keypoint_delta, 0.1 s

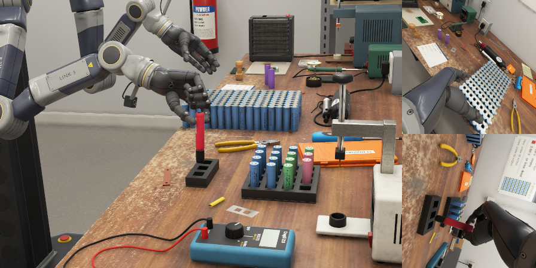R -19 365 1175, 38 48 -79, 90 1 43, 6, tips 16 31 124, 16 60 126, 7 44 68, -10 41 61, -21 40 55. L -14 341 1641, 39 59 -71, -69 -33 -65, 96, tips 15 12 123, 21 -106 124, 4 -106 125, -13 -107 122, -28 -104 102. Camera 495, -1 32 95, 100 4 0

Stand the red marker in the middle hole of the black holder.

R500506500508500503498499498t500506499i500495498m500500500r500500500l500500500 L500500500500500500500500500
